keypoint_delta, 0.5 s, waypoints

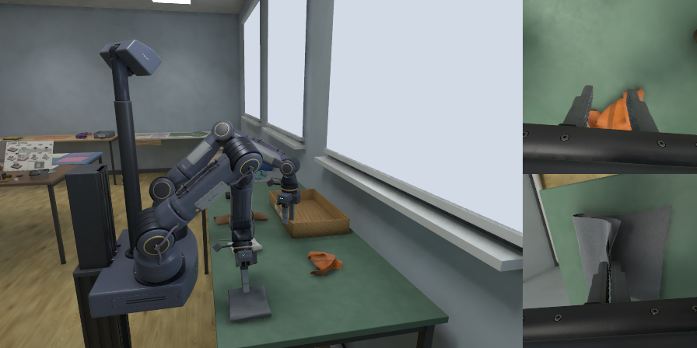R -52 631 922, 10 85 -52, -16 53 83, 3. L 112 506 1217, 0 100 0, 57 1 82, 41. Base. Camera 688, 0 25 97, 100 0 0

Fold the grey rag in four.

R491541542506473472508474461 L500500500 B500500500
